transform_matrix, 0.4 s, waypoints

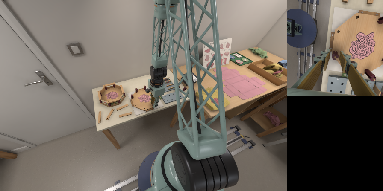R 505 -87 58, 0 0 -100, 100 1 0, 36. Camera 51 183 807, 59 -23 -78, -36 -93 0
matrix: -0.009 1.000 -0.002 0.505 1.000 0.009 0.004 -0.087 0.004 -0.001 -1.000 0.058; gripper: 0.036

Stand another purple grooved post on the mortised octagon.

matrix: -0.003 1.000 0.005 0.507 1.000 0.003 -0.001 -0.089 -0.001 0.005 -1.000 0.085
